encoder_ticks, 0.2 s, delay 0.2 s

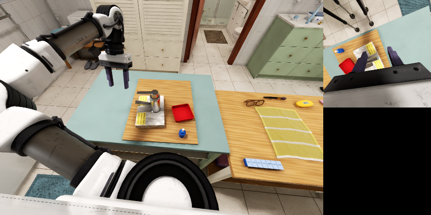R joints -78 111 82 98 -118 -114 -17, 609 219 280, -35 4 -93, 13 99 -1, 58. Torso joints 635. Camera 244 7 619, 61 6 -79, 9 -100 0
1164,3309,2982,3166,703,747,1857,58,635

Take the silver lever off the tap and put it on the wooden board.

1242,3339,2983,3271,817,736,2232,58,636
